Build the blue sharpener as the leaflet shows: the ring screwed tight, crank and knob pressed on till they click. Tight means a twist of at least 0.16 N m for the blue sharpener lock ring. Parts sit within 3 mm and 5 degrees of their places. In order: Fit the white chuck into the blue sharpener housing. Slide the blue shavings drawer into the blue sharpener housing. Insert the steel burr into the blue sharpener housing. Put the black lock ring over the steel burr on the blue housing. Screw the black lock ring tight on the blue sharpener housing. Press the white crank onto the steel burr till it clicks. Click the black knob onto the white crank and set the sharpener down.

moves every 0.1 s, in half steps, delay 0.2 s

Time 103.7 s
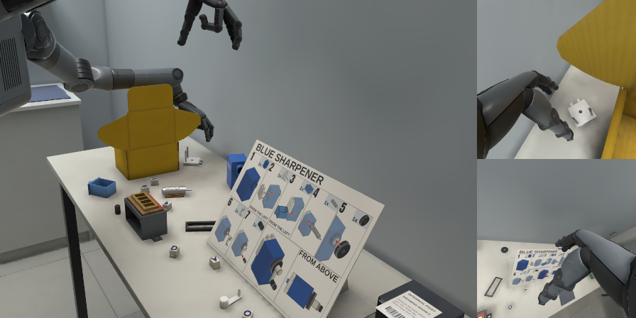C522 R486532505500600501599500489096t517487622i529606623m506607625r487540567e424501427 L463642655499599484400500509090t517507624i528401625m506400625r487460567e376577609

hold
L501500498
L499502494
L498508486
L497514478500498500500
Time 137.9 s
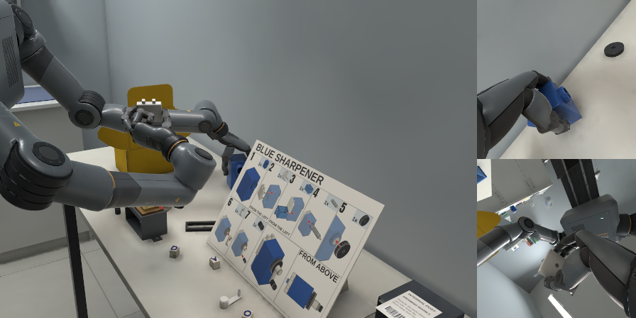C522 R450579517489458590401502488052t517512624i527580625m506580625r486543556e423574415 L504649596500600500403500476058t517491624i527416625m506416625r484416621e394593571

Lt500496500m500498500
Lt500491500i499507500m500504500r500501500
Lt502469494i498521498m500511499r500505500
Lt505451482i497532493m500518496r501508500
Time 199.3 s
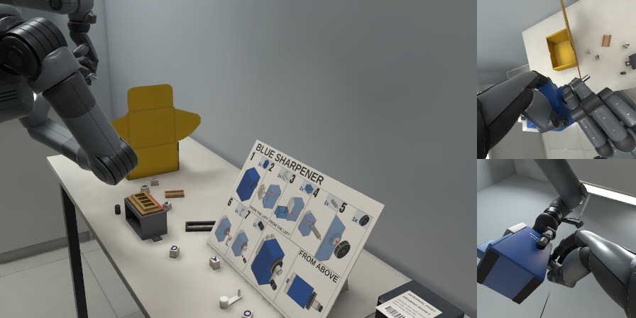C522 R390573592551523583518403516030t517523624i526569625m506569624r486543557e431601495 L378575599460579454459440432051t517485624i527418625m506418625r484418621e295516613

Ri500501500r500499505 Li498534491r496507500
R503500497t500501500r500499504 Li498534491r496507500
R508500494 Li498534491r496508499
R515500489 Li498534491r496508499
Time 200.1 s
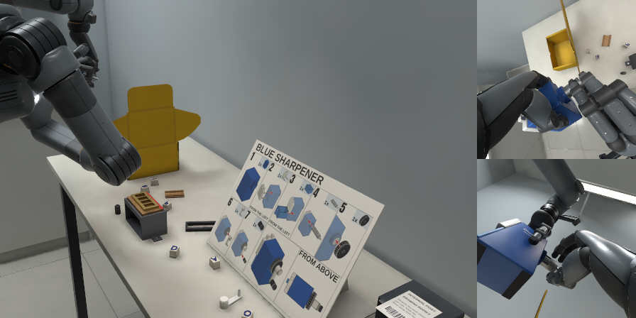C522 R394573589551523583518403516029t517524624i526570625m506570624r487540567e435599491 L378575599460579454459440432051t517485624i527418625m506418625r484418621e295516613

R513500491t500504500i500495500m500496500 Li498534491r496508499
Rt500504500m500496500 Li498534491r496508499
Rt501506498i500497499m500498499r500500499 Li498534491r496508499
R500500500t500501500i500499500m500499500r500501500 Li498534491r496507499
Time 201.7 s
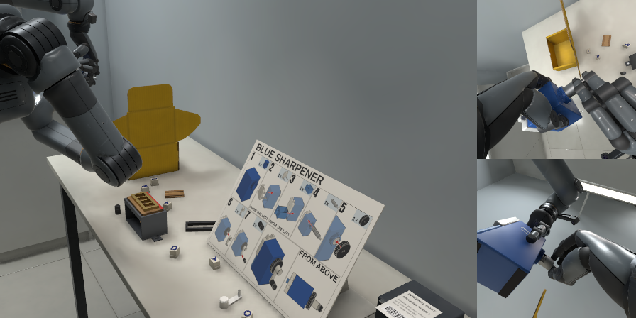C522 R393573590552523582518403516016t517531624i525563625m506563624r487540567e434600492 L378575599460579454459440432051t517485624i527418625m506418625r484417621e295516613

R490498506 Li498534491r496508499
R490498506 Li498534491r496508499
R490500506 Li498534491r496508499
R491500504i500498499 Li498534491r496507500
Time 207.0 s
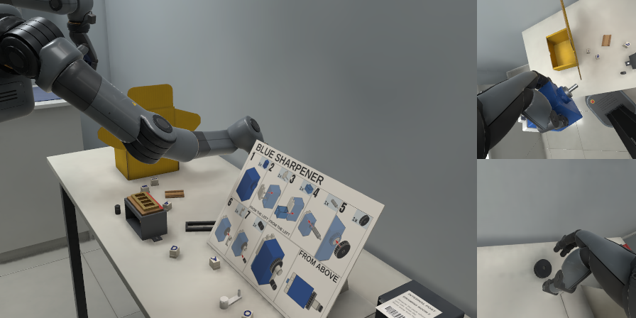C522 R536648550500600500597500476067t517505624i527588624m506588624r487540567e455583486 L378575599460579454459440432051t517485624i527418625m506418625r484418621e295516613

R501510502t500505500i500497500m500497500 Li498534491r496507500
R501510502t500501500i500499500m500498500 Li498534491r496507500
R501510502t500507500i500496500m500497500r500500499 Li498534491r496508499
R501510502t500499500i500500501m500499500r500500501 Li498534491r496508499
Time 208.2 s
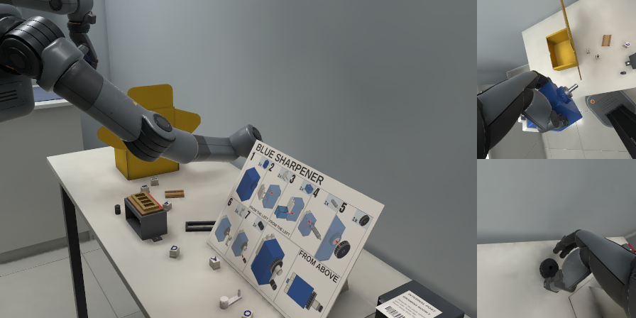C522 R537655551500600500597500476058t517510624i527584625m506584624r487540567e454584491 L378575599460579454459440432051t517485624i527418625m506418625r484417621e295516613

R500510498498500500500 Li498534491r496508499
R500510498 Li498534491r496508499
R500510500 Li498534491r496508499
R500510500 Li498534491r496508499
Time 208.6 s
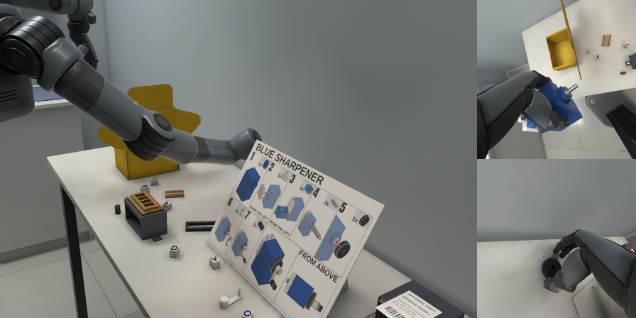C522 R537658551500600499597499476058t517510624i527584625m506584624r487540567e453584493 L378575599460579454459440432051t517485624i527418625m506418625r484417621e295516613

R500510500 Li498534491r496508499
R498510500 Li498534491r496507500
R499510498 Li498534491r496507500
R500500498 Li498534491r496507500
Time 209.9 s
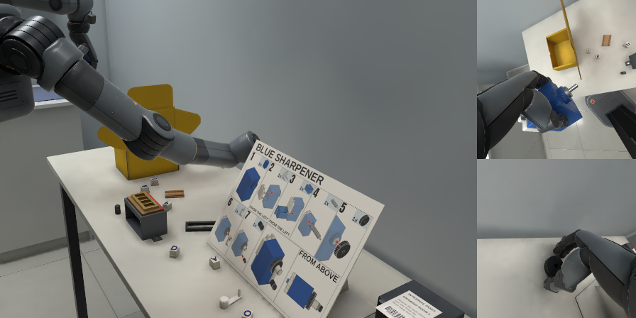C522 R537660552500600499597499476059t517509624i527584625m506584624r487540567e453585495 L378575599460579454459440432051t517485624i527418625m506418625r484417621e295516613

Ri500495500 Li498534491r496508499
Rt500504500i500495500m500495500 Li498534491r496508499
Rt500504500i500495500m500495500 Li498534491r496508499
Rt500504500i500495500m500495500 Li498534491r496508499
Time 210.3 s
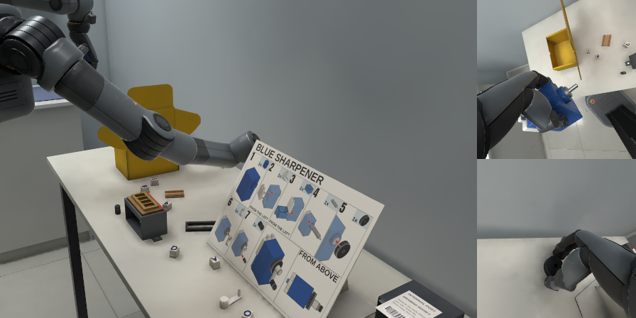C522 R537659551500600499597499476049t517514624i526579625m506579624r487540567e453585494 L378575599460579454459440432051t517485624i527418625m506418625r484417621e295516613

Rt500504500i500495500m500495500 Li498534491r496508499
Rt500504500i500495500m500495500 Li498534491r496508499
Rt500499500i500495500m500501500 Li498534491r496507499
Rt500505499i500498499m500498499r500500499 Li498534491r496507500
Rt501513498i500496499m500495498r500500497 Li498534491r496507500
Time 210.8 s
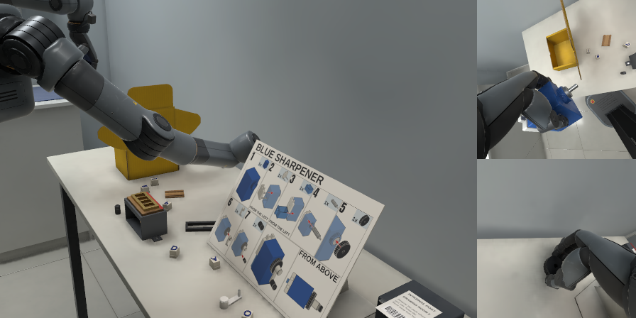C522 R537659551500600499597499476041t517517624i526573625m506574625r487540567e453585494 L378575599460579454459440432051t517485624i527418625m506418625r484417621e295516613

Rt502519497i500494499m500492498 Li498534491r496508500
Rt502515497m500493498r500500497 Li498534491r496508499
Rr500500497 Li498534491r496508499
Rr500500497 Li498534491r496508499
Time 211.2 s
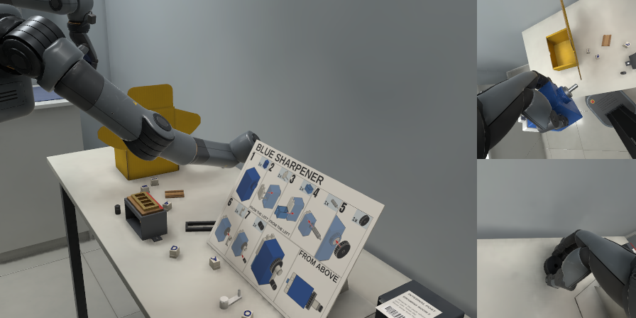C522 R537659551500600499597499476038t517519623i526573625m506574624r487540565e453585494 L378575599460579454459440432051t517485624i527418625m506418625r484417621e295516613

Ri499492498r500500497 Li498534491r496508499
Rt501514497r500500497 Li498534491r496508499
R500496500t501515497m500492498 Li498534491r496508499
R500488500t501516497r500501497 Li498534491r496507500
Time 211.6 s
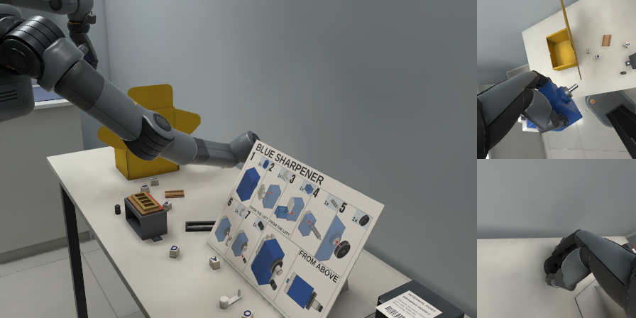C522 R537659551500600499597499476038t517519623i526573625m506574624r487540561e453585494 L378575599460579454459440432051t517485624i527418625m506418625r484418621e295516613

R498474500 Li498534491r496507500
R494460501499496498500t501517497r500501498 Li498534491r496507500
R487450503495488495500m500492498r500501498 Li498534491r496508499
R474448506492476490500t502518497i499492499 Li498534491r496508499
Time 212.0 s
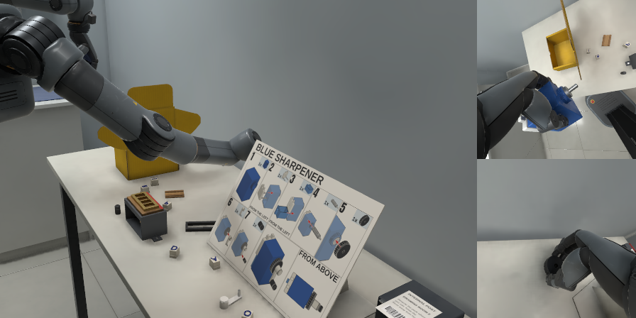C522 R537655552501600499597499476038t516519623i526573624m506574624r487541558e454584491 L378575599460579454459439432051t517485624i527418625m506418625r484417621e295516613

R458452511487462485500m500491498r500501499 Li498534491r496508499
R445458514480450479500 Li498534491r496508499
R437464516476446474500e505484437 Li498534491r496508499
R432470517474444471500 Li498534491r496508499
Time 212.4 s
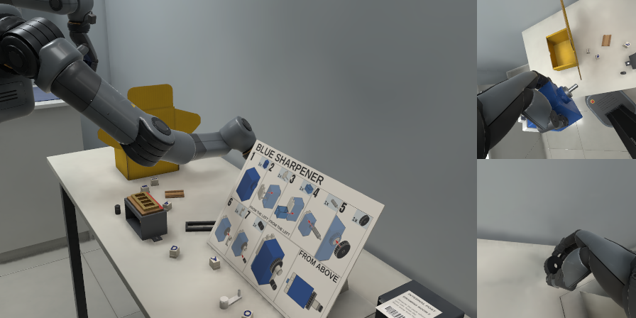C522 R531644553512599492599488499038t516519623i526573625m506574624r486542556e454583478 L378575599460579454459439432051t517485624i527418625m506418625r484417621e295516613

R432472519472442471500 Li498534491r496507499
R432470519471444468500 Li498534491r496507500
R432470517471446466500 Li498534491r496507500
R433472515469448466500 Li498534491r496508500
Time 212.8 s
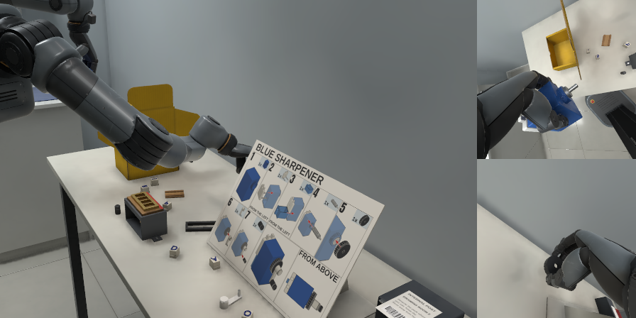C522 R517637557539590483585471544038t516519623i526573625m506574624r486542556e456579468 L378575599460579454459439432051t517485624i527418625m506418625r484417621e295516613

R435472515468450463500 Li498534491r496508499
R435472515468452461500e515472489 Li498534491r496508499
R435472515466454461500 Li498534491r496508499
R435472513467456459500 Li498534491r496508499
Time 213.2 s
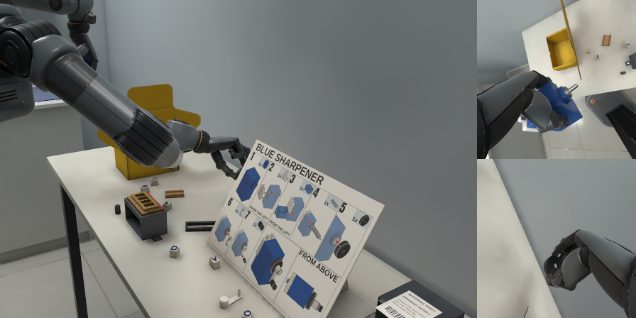C522 R503630561569571484551467579038t516519623i526573625m506574624r486543556e458573463 L378575599460579454459439432051t517485624i527418625m506418625r484417621e295516613

R435472513467456457500 Li498534491r496508499
R435472513468458455500 Li498534491r496508499
R438472512469460451500 Li498534491r496507500
R439474512469462451500 Li498534491r496507500
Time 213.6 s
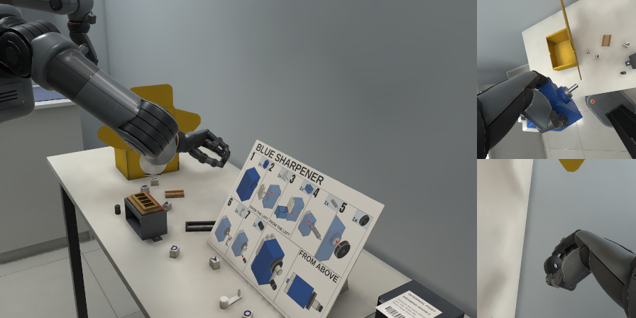C522 R489623564591542497512480597038t516519623i526573625m506574624r486543556e460569462 L378575599460579454459439432051t517485624i527418625m506418625r484418621e295516613

R439474512469462451500e511482507 Li498534491r496507500
R439472512471464448500e513480507 Li498534491r496508499
R440472510472464446500 Li498534491r496508499
R440472510472466446500 Li498534491r496508499
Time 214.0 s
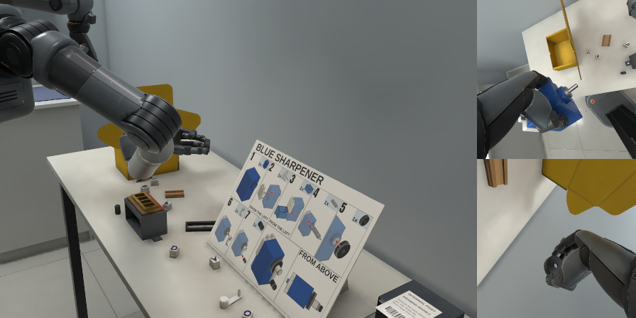C522 R476616568598507519480506598038t516519623i526573625m506574624r486543556e462566463 L378575599460579454459440432051t517485624i527418625m506418625r484417621e295516613

R442472511474466446500 Li498534491r496508499
R444470511476468445500 Li498534491r496508499
R444470511477468441500 Li498534491r496508499
R443470513479468441500 Li498534491r496507499
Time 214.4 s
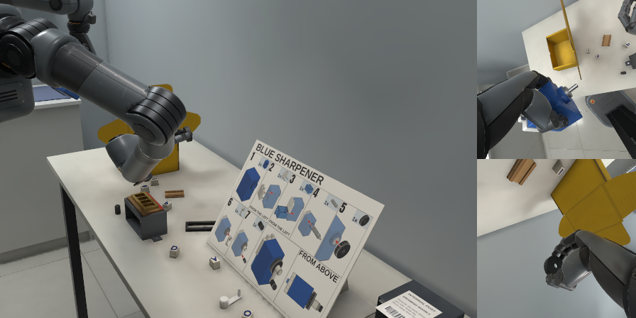C522 R462608572585475546465538586038t516519623i526573625m506574624r486543556e464562464 L378575599460579454459440432051t517485624i527418625m506418625r484417621e295516613

R443470513480468440500 Li498534491r496507500
R443468513482468440500 Li498534491r496507500
R443466513483468440500e512466509 Li498534491r496508500
R445464514486468437500i499491498e512464509 Li498534491r496508499
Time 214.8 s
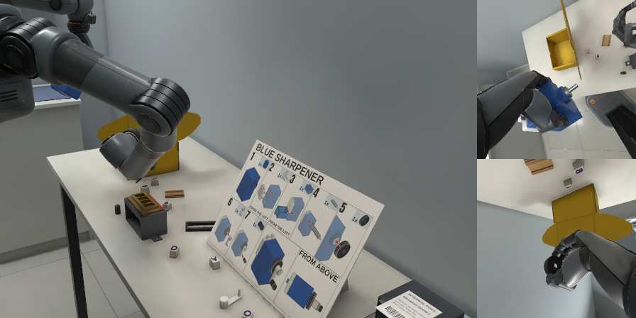C522 R448601575554452569470566569038t516519623i526573625m506574624r486543556e466557465 L378575599460579454459440432051t517485624i527418625m506418625r484417621e295516613

R445464516488468438500e511466507 Li498534491r496508499
R443464515490468438500e508468508 Li498534491r496508499
R442462517492468438500 Li498534491r496508499
R442460517494466439500 Li498534491r496508499
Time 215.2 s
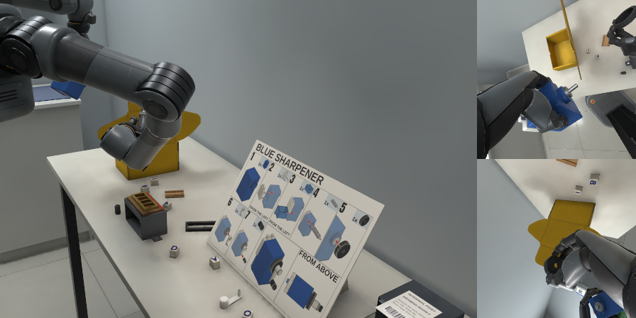C522 R434593579510445583491582556038t516519623i526573625m506574624r486543556e468550467 L378575599460579454459439432051t517485624i527418625m506418625r484417621e295516613

R442460519497466437500 Li498534491r496508499
R440458520499466438500 Li498534491r496507500
R440458520500466438500 Li498534491r496507500
R440456520502464439500 Li498534491r496507500
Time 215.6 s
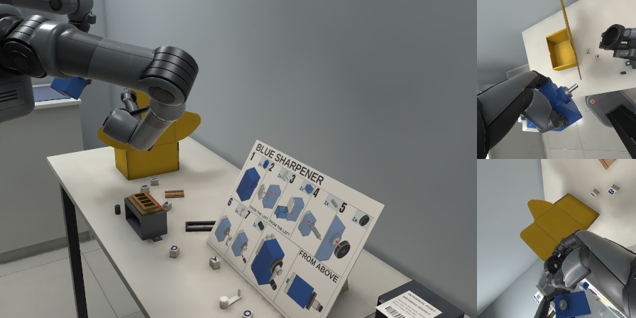C522 R420585583465455582517583553038t516519623i526573625m506574624r486543556e470543468 L378575599460579454459440432051t517485624i527418625m506418625r484418621e295516613

R440458520504464441500 Li498534491r496508499
R444462519504466448500 Li498534491r496508499
R451466517504470456500 Li498534491r496508499
R464474512504480468500 Lt507445475i498534491r496508499
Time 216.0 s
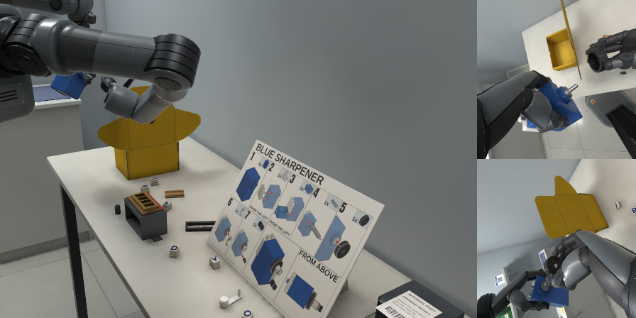C522 R405577587429478567536570562038t516519623i526573625m506574624r486543556e471538473 L378575599460579454459440432051t517485624i527418625m506418625r484417621e295516613

R478484507503488480500 Li498534491r496508499
R489494502 Li498534491r496508499
Li498534491r496508499
Li498534491r496507500
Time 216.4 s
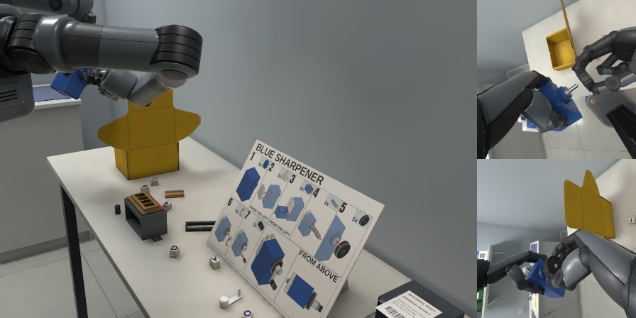C522 R398573590417493555541560569038t516519623i526573625m506574624r486543556e472535477 L378575599460579454459440432051t517485624i527418625m506418625r484417621e295516613

Li498534491r496507500
Li498534491r496508500
R495500503 Li498534491r496508499
R492500506500498500500 Li498534491r496508499
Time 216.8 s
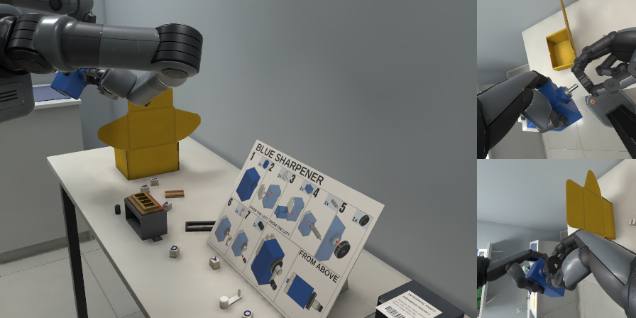C522 R398573589417493556541560569038t516519623i526573625m506574624r486543556e472535477 L378575599460579454459440432051t517485624i527418625m506418625r484417621e295516613

R490502508 Li498534491r496508499
R490502506500498498500 Li498534491r496508499
R492500506 Li498534491r496508499
R492502506 Li498534491r496508499
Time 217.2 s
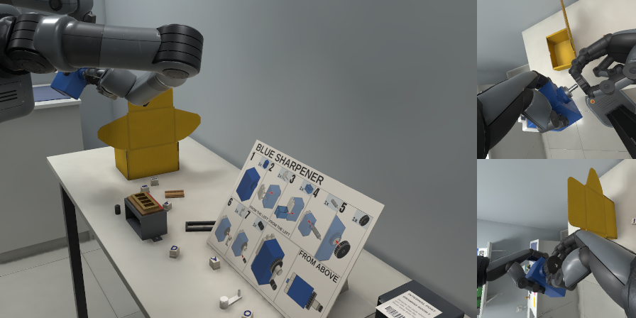C522 R396573591417493555540560569038t516519623i526573625m506574624r486543556e472535480 L378575599460579454459440432051t517485624i527418625m506418625r484417621e295516613

R490502506 Li498534491r496508499
R492502506500498500500 Li498534491r496508500
R493500504 Li498534491r496507500
R493500504 Li498534491r496508500
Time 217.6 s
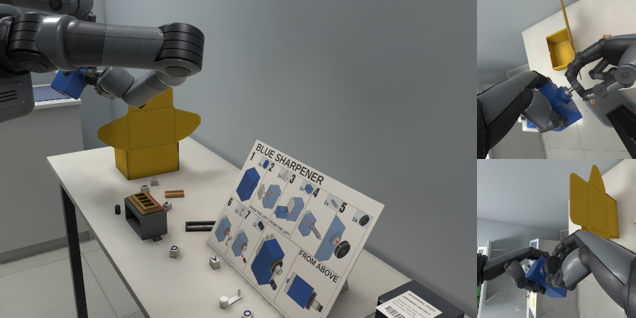C522 R394574592416494554540559570038t516519623i526573625m506574624r486543556e473535484 L378575599460579454459440432051t517485624i527418625m506418625r484417621e295516613

R493498504 Li498534491r496508499
R493498504 Li498534491r496508499
R491498504t503518496 Li498534491r496508499
R491498504 Li498534491r496508499
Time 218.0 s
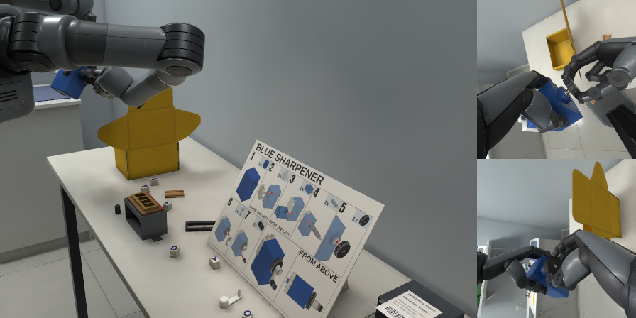C522 R393573594416493554540559570038t516519623i526572624m506574624r486543556e473535486 L378575599460579454459440432051t517485624i527418625m506418625r484417621e295516613

R491500504 Li498534491r496508499
R491498504 Li498534491r496508499
R491498504 Li498534491r496508499
R490498506 Li498534491r496508499
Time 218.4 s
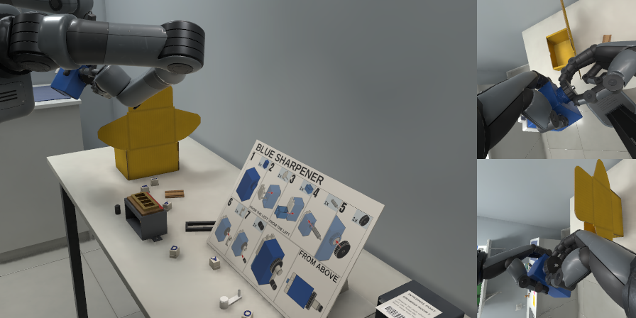C522 R391573595416493553540559570038t517519623i526573624m506573624r486543556e473534489 L378575599460579454459440432051t517485624i527418625m506418625r484417621e295516613

R500500498 L500498500i498534491r496508499
Li498534491r496508500
Li498534491r496507500
L498498500i498534491r496507500
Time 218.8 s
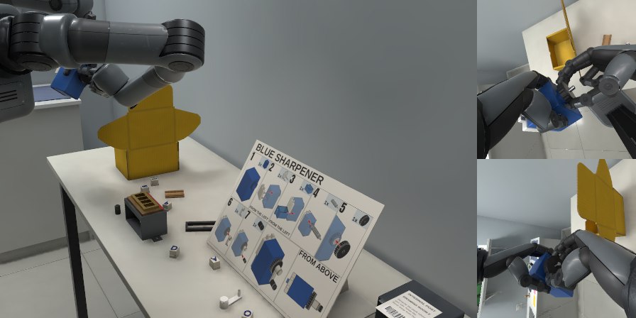C522 R390573595416494553540560570038t518519623i526573624m506573624r486543556e473534490 L378575600460579454459440432051t518485624i527418625m506418625r484418621e295516613

Li498534491r496507499
Li498534491r496508499
R500498500498500501500 Li498534491r496508499
R500498500486500509500 Li498534491r496507500
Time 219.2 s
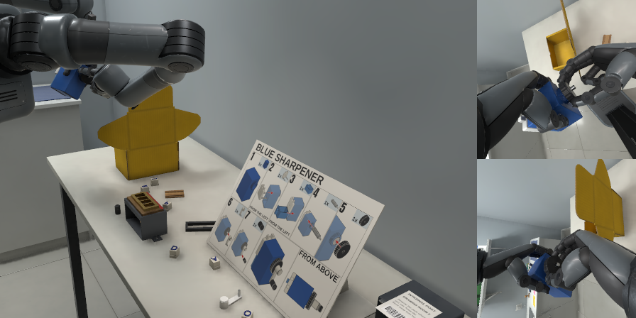C522 R391573595416494554540559570038t518519623i526573624m506573624r486543556e473534489 L378575599460579454459440432051t517485624i527418625m506418625r484418621e295516613

R500500500471498518500 Li498534491r496507500
R498500500461496524500t501518497 Li498534491r496507499
R498500501457496527500 Li498534491r496508499
R498500500454496530500 Li498534491r496508499
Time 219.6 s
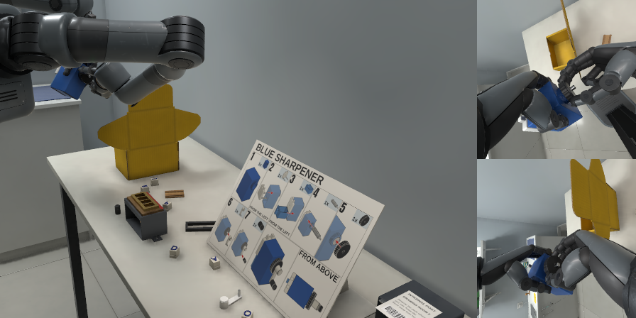C522 R391573595416494554533573560038t518519623i526573624m506573624r486543556e473530490 L378575599460579454459440432051t517485624i527418625m506418625r484417621e295516613

R500500500456496529500 Li498534491r496507500
R500500500463496524500 Li498534491r496507500
R500500500471496520500 Li498534491r496507499
R500500498483498510500 Li498534491r496508499
